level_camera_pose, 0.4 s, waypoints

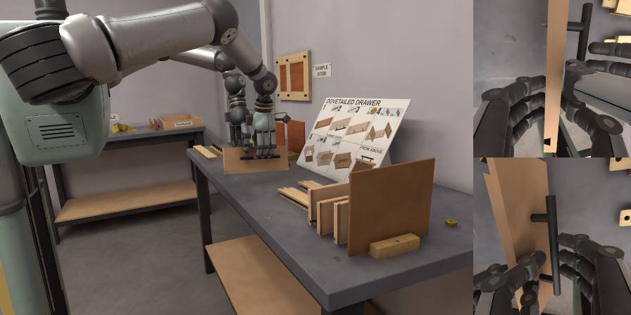R 65 230 1044, -11 98 16, 31 18 -93, 14, tips 0 -17 144, 23 16 145, 0 15 146, -23 15 146. L 11 218 1074, 7 96 -27, 31 -27 -91, 12, tips 0 16 144, 23 -15 146, 0 -14 146, -23 -13 145. Base. Camera 1141, -2 22 97, 100 7 0
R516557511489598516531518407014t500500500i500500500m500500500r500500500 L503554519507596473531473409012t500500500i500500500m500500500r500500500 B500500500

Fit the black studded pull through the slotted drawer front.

R521538499489598516531518407032t500491501i500510501m500509501r500509501 L508553519507597476562477425000t500479490i500513494m500512496r500510496
